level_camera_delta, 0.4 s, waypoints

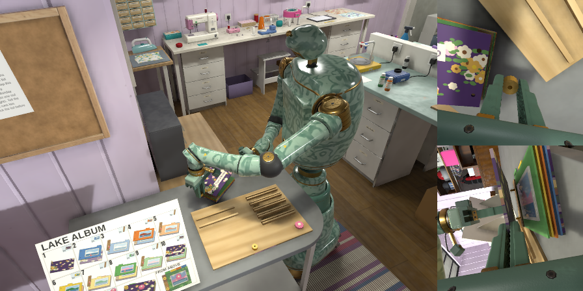R 0 869 997, -80 15 -58, 8 99 15, 3. L -135 866 859, 0 100 1, -54 1 -84, 19. Base. Camera 936, -4 59 81, 100 7 0

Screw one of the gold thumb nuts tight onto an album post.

R499505499500500500497 L500500500500500500481 B500500500
